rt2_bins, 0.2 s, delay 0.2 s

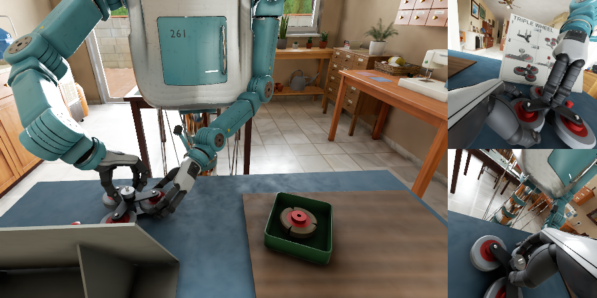R 421 -186 73, 0 1 -100, -71 70 1, 37, tips 15 21 125, 24 73 125, 7 73 125. L 405 -127 27, 9 -82 -57, -99 -12 1, 72, tips 15 -5 124, 24 -91 126, 6 -92 125. Base. Camera 904 -17 437, -87 12 -48, 14 99 -1

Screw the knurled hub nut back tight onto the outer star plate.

0 128 128 128 128 128 126 172 128 132 128 128 125 128 128 125 128 128 128 128 128 128 128 105 128 128 128 128 128 128 128 128 128 128 128 128
